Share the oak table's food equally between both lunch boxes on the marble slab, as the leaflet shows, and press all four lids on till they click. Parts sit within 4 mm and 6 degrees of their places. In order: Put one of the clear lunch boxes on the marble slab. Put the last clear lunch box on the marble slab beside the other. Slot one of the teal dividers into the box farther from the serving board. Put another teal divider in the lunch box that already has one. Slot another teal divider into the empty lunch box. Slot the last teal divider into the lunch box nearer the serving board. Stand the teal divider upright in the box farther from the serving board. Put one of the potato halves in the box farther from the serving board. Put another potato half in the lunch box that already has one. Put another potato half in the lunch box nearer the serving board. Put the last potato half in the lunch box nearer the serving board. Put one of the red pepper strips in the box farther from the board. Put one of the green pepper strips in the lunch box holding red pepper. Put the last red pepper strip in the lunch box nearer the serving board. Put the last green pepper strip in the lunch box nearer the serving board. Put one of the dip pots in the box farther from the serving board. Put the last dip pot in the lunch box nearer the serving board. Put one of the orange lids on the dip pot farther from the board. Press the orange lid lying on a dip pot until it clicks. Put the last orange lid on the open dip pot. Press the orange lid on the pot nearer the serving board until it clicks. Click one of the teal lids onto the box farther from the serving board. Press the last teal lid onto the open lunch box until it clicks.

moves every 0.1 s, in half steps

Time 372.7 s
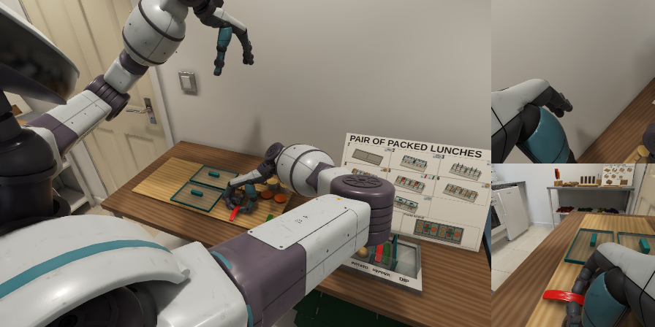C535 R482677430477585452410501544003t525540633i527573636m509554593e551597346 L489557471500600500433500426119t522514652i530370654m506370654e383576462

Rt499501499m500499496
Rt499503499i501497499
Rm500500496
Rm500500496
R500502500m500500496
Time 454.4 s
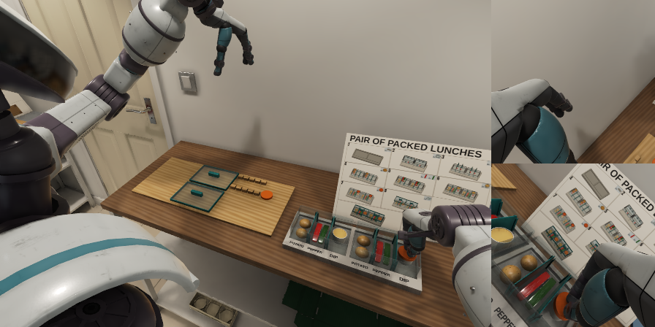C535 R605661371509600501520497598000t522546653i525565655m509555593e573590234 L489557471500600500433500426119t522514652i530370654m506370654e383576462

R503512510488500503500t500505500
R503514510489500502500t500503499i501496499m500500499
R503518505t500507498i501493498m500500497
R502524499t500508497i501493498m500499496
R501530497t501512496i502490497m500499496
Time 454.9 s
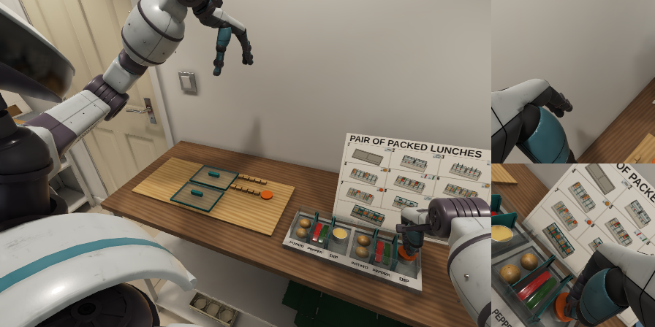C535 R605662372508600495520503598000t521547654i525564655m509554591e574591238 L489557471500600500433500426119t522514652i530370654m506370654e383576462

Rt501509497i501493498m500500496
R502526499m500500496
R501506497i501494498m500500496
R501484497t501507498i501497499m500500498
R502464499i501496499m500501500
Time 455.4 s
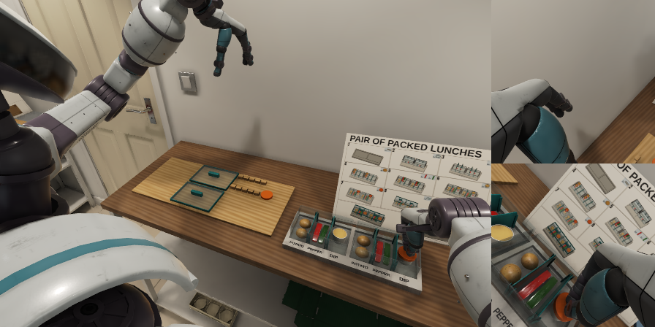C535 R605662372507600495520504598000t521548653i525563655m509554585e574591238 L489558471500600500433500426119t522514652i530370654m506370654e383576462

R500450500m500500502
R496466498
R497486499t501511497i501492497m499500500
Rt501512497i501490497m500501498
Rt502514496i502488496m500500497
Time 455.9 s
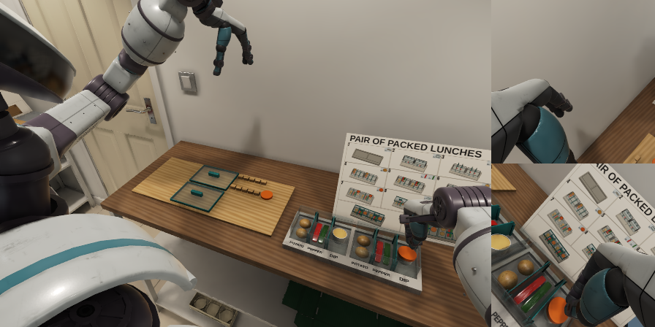C535 R605655372508600495520503598000t521549653i525564655m508555586e574589237 L489557471500600500433500426119t522514652i530370654m506370654e383576462

Rt502515495i502486495m500500496
Rt501502499i500501500m500500498
Rt500500499i499502500m500500503
Ri500502501m500500507
Rt500502499i500502500m500500507
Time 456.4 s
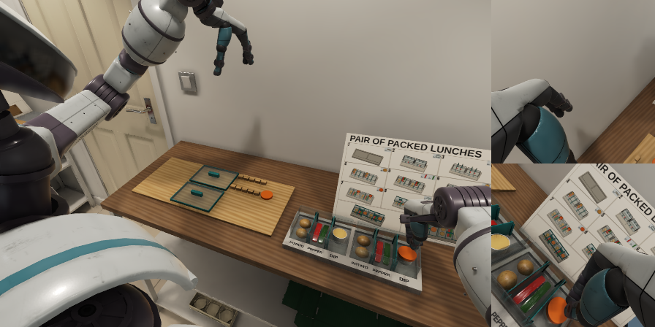C535 R605655372508600495520503598000t521546653i525563655m509554586e574589237 L489557471500600500433500426119t522514652i530370654m506370654e383576462

Rt501504499i501501500
R496496505t501506499i501497499m500499500
R478476518501494502500t501510497i501491497m500500497
R456464536501486502500t501510497i501490497e509492523
R434474553501480502500t501498499i500502500m500500499e511498538
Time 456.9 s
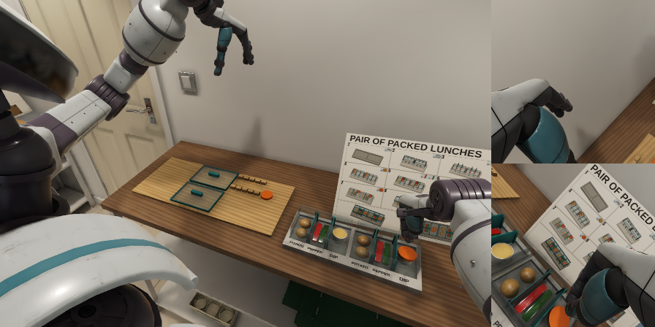C535 R601651375507600496516503599000t521550653i525565655m509554587e575588239 L490557470500600500433500426119t522514652i530370654m506370654e383576462

R417492568502476503500t501481501i498520501m500500504e511512549
R413500573503474505500t500472500i496529500m500500506e511518557
R413504573503474505500e509520562
R412500571503474505500t500487500e507520566
R412498571502476503500e504518570
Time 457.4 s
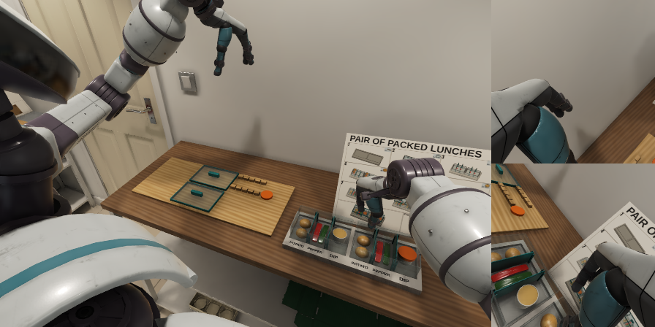C535 R578650394505600499493501600030t521523653i522593655m509554593e577592255 L490557471500600500433500426119t522514652i530370654m506370654e383576462

R412500571500478504500e505518574
R411500574500480504500e501518576
R413502573502484503500e500520577
R413500573502486503500e496516579
R411504570502488503500e493518581
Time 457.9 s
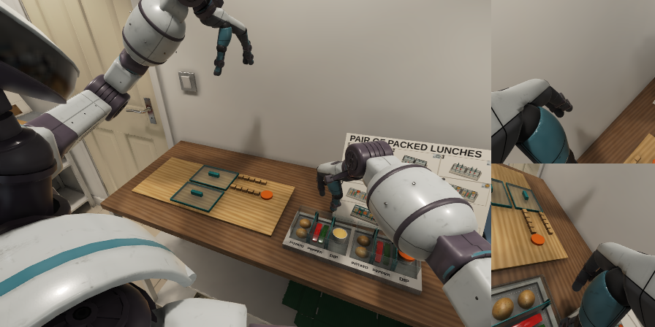C535 R555650413501600500476500597031t521522653i522594655m509554593e578597275 L490558471500600500433500426119t522514652i530370654m506370654e383576462

R413498573501490502500e489514583
R410500572501492502500t500501500e486514585
R410500572501494502500e482514587
R411500574e480512587
R412504571500498500500e475512587
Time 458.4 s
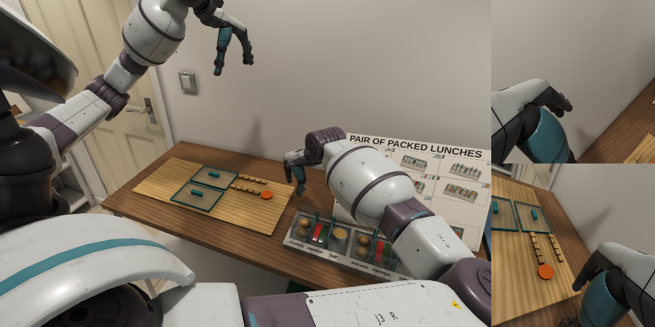C535 R531650432500600501470499595030t521523653i522594655m509554593e574601298 L489557471500600500433500426119t522514652i530370654m506370654e383576462

R411512570500496500500e470516586
R420524564e467520578
R436542552503498501500e470528560
R455556538e474532539
R476566519
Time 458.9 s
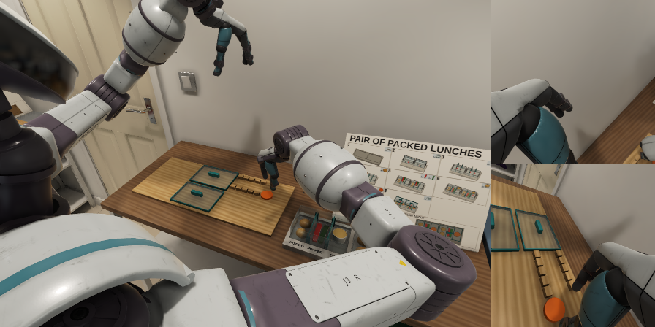C535 R512658448499600500468499595030t521523653i522594655m509554593e566606317 L489558471500600500433500426119t522514652i530370654m506370654e383576462

R492558507
R499538498
hold
hold
hold
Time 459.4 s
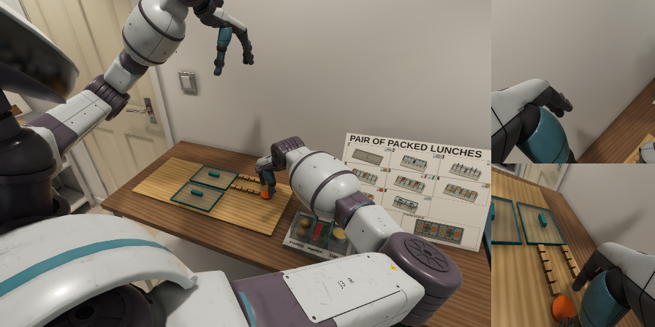C535 R511666448499600501468498595030t521523653i522594655m509554593e564611317 L490557471500600500433500426119t522514652i530370654m506370654e383576462

hold
R500512500
R500524500
R500530500
R500526500
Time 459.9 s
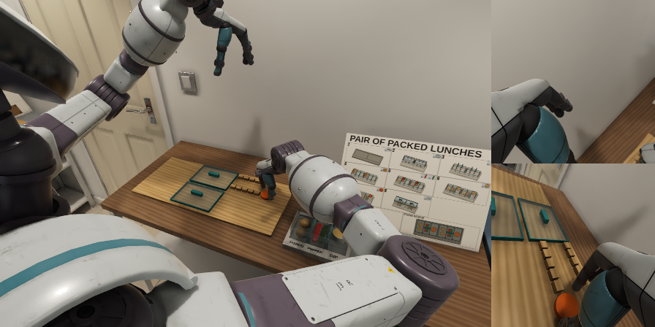C535 R511670448499600501468499595030t521523653i522594655m509554593e563613317 L489557471500600500433500426119t522514652i530370654m506370654e383576462

R500516500
hold
hold
Rt500503500i500496500
Rt500505500i500495500
R500502500i501495500
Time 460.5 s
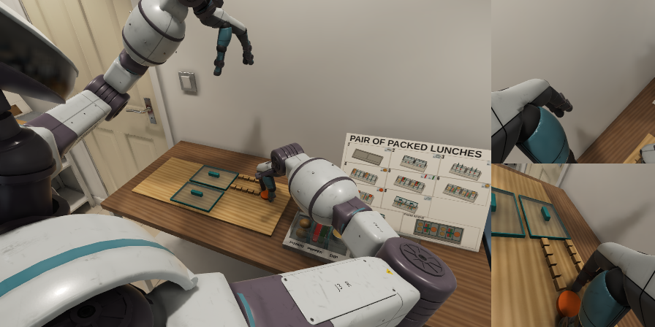C535 R511672448499600501468499595028t521524653i522591655m509554593e563614317 L489557471500600500433500426119t522514652i530370654m506370654e383576462

Rt500505500i501495500
Rt500500499i500499500
Rt500504499i500495499m500500499
Rt501507499i501492499m500499496
hold
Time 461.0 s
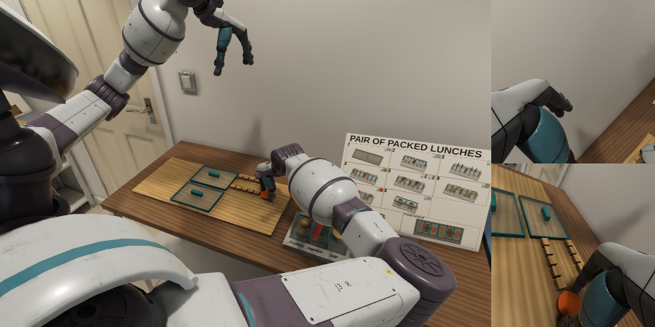C535 R511672448499600501468499595024t521526653i522587655m509554591e563614317 L489557471500600500433500426119t522514652i530370654m506370654e383576462

R512502504t501508499i501493499m500500496
R534502514t501508499i501493498m500500496
R553502522m500500496
R562502526m500500496e502486508
R562502526
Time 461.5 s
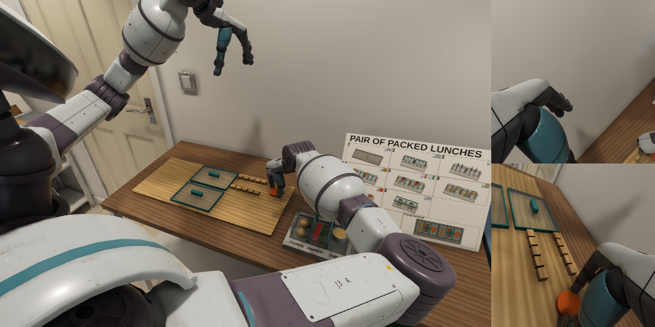C535 R522672453499600501468499595024t522526653i523587654m509554585e563612318 L489557471500600500433500426119t522514652i530370654m506370654e383576462

R565502526m500500496
R558502523
R553500522m500500496
R538502517t500504500i500496500m500500499
Rt500499500i500501500m500500502
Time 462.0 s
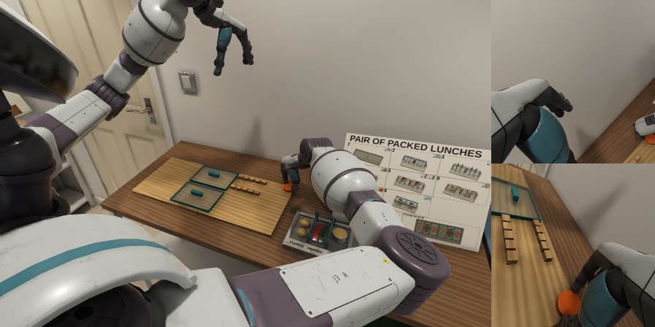C535 R535672458499600501468499595024t522526653i522588655m509554581e562611321 L489557471500600500433500426119t522514652i530370654m506370654e383576462

R504500502
Rt500499500
Rt500499500i500501500
Rt500499500i500501500
Rt500498500i500501500
Rt500499500
R500504500502500496500i500501500m500500502
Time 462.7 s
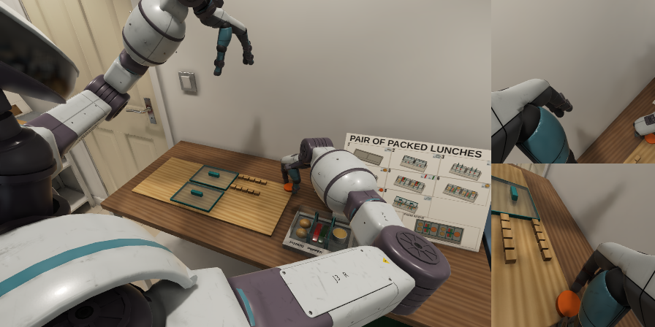C535 R535672458500600502468498595028t522523653i522590655m509554583e562611321 L489557471500600500433500426119t522514652i530370654m506370654e383576462

R497508499503500489500i500502500m500500506
R496508498504498488500t499500500i499502500m500500507
Rm500500506
R500500500501500497500e503492501
Rm500501502
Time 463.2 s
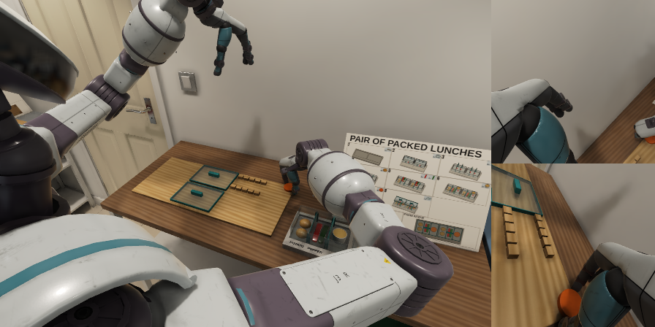C535 R535673458506600504467498594029t521523653i522592655m509554591e562610321 L489557471500600500433500426119t522514652i530370654m506370654e383576462

Rt500504500i500497500m500501502
R500502500t500506500i501495500
hold
Rt500501500i500499500
Rt500503499i500496499m500500499
Rt501507499i501493499m500499496
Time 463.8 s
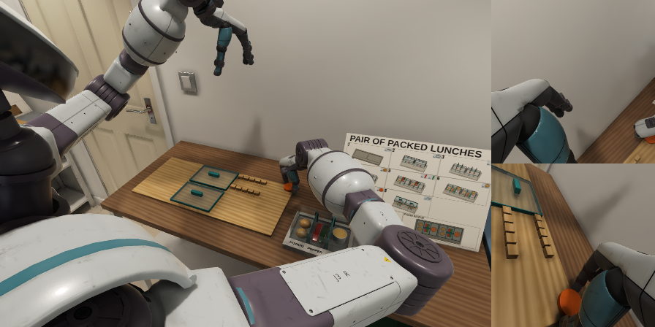C535 R535673458506600504467498594026t521526653i522590655m509555592e562610321 L489557471500600500433500426119t522514652i530370654m506370654e383576462

Ri501493499
Ri501493499m500500496
Rt501507499m500500496
Rm500500496
Rm500500496
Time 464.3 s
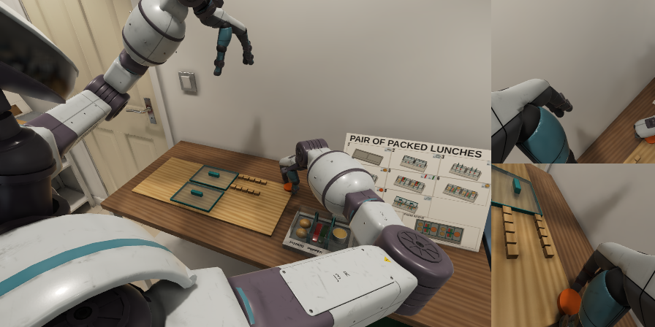C535 R535673458506600504467499594024t521527653i522589655m509554585e562610321 L489557471500600500433500426119t522514652i530370654m506370654e383576462

R500484500
R500454500m500500496
R503426493
R508416481m500500496
R515420463500502500500e529460466
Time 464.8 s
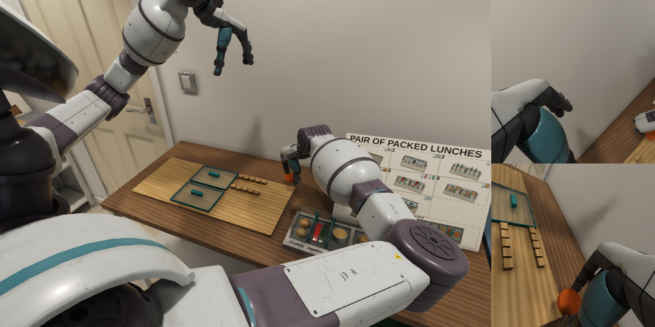C535 R536658456506600504467498594024t522527653i522589655m509554580e565604319 L489557471500600500433500426119t522514652i530370654m506370654e383576462

R524436443m500501498e534464447
R533458427498504501500e533476431
R538478419498504501500e532488420
R537492415498506501500e527492414
R538498412498508501500e523494409
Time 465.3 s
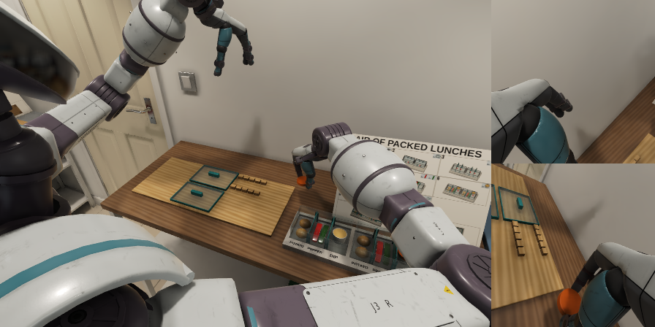C535 R545650436507600504471498596025t522527653i522589655m509555579e574599301 L490558471500600500433500426119t522514652i530370654m506370654e383576462

R539498414500512500500e520494409
R536502413498516501500e517494408
R536504413498520501500e513494408
R537498415500526500500e508490409
R537502415500530500500e504490409
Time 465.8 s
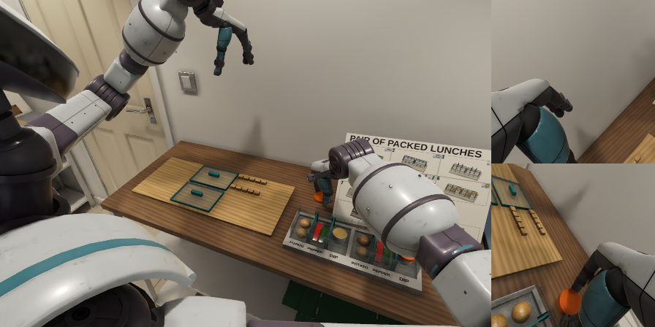C535 R555650413508600503490498599025t522527653i522589655m509555579e578597276 L490557471500600500433500426119t522514652i530370654m506370654e383576462

R537502415500532500500
R536504416500532500500
R535510418499532498500
R530524433499528498500
R518540456499518498500
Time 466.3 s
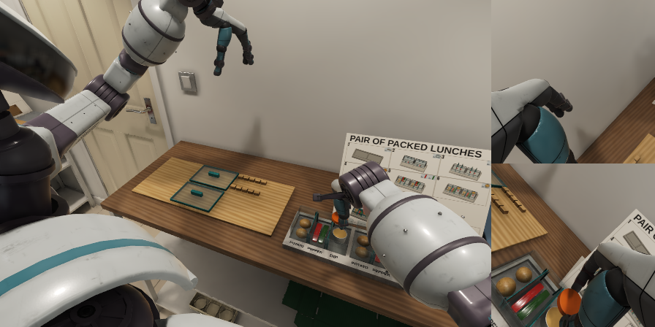C535 R564653393509600502517497598025t522527653i522589655m509555579e576596254 L489557470500600500433500426119t522514652i530370654m506370654e383576462

R508542479497508499500
R504522495
hold
R498500501500500500500
hold
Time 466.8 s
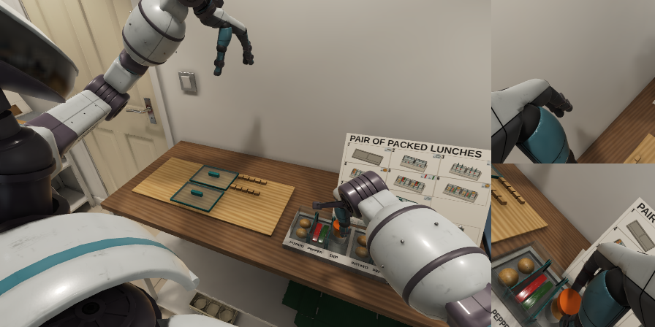C535 R564657391509600501519498598025t522527653i522589655m509555579e576597252 L489557471500600500433500426119t522514652i530370654m506370654e383576462

hold
R502516499
R500534500e499506503
R500538500
R500528500
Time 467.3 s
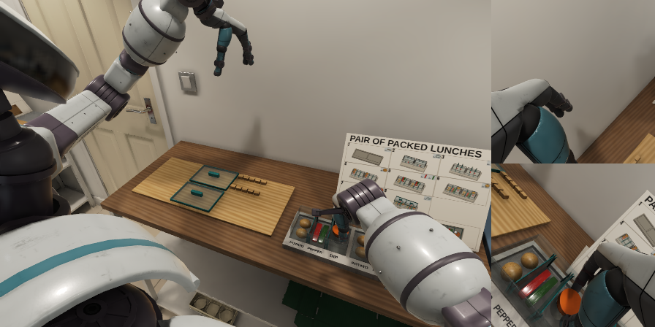C535 R564663391509600500519498598025t522527653i522589655m509555579e575599252 L490558471500600500433500426119t522514652i530370654m506370654e383576462

R499520498
R498514497t500505499i500495499m500501500
R500508496t500502500i500498500m500501500
R501506497500502500500t500499500i500501500m500499500
Rm500499500
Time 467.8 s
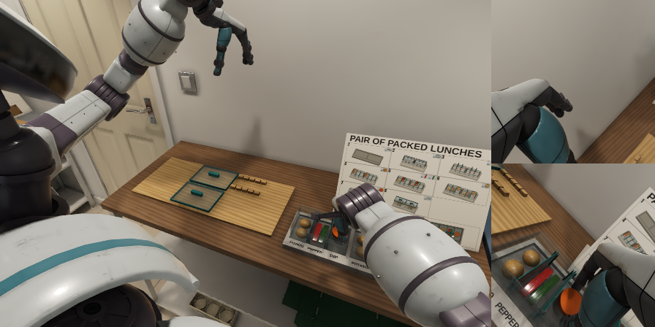C535 R564665391509600501520497598026t521527653i522591655m509555579e575600251 L489557471500600500433500426119t522514652i530370654m506370654e383576462

Rt500498500i500501500
hold
Rt501496500i500502500
hold
Rt501495500i500502500
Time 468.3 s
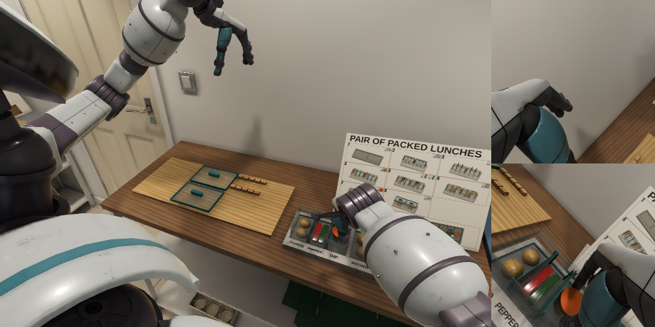C535 R564665391509600501520498598027t522526653i522593655m509555579e575600252 L489557471500600500433500426119t522514652i530370654m506370654e383576462

Ri500501500
R499500498t500494500
R498486497
R498474497
R499478498t501495500i500499500
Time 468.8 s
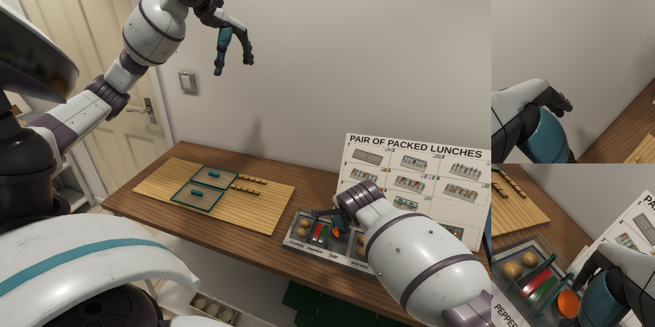C535 R564662391509600501520498598033t521521653i522593655m509555579e575599251 L490557471500600500433500426119t522514652i530370654m506370654e383576462

R500490500t500501500i500499500m500499505
Rm500499508
Rm500500510
Rm500500508
Rt500501500m500501506
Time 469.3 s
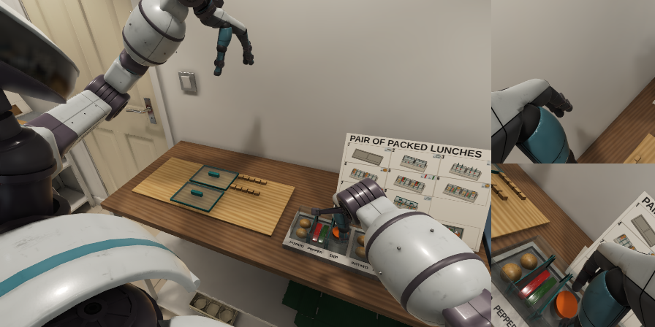C535 R564662391509600501520497598031t522522653i522593655m509554590e575599251 L490557471500600500433500426119t522514652i530370654m506370654e383576462

Rt500503500i500497500m500500504
Rt500505500i501495500
Ri500495500
Rt499504500i500496500
Rt499503500i500496500
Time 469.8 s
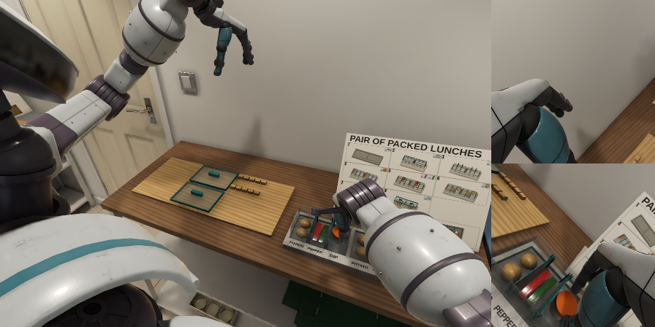C535 R564662391509600501520497598023t521527653i522587655m509554593e575599251 L489557471500600500433500426119t522514652i530370654m506370654e383576462

Rt500503500i501496500
Rt500504500i500496500
Rt500504500i500496500
Rt500504500i500496500
Rt500504500i500496500
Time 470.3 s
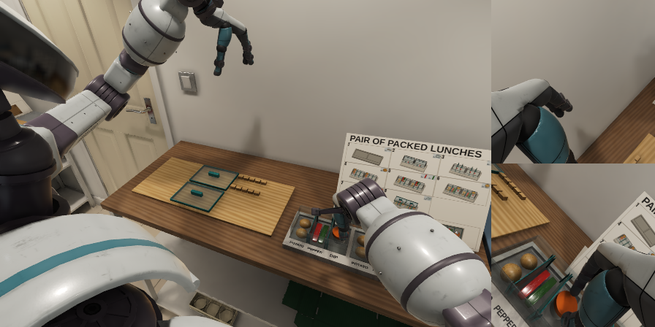C535 R564662391509600501520497598015t521532653i523581655m509554593e575599251 L489557471500600500433500426119t522514652i530370654m506370654e383576462

Rt500504500i500496500
Rt500504500i501496500
Rt500504500i501495500
Rt500504500i501495500
Rt500504500i500496500
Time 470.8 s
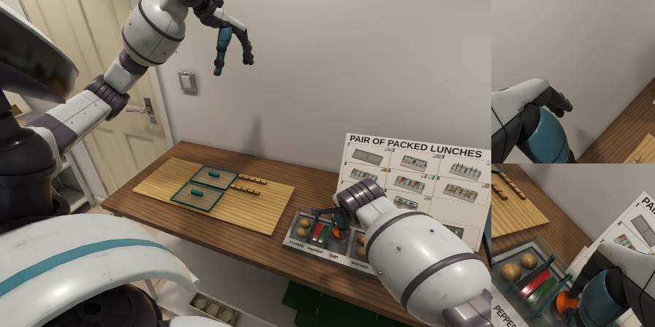C535 R564662391509600501520497598006t522538653i524575655m509554593e575599251 L489557471500600500433500426119t522514652i530370654m506370654e383576462

Rt500504500i500496500
Rt500504500i500496500
Rt500504500i501495500
Rt500504500i501495500
Rt500504500i501495500
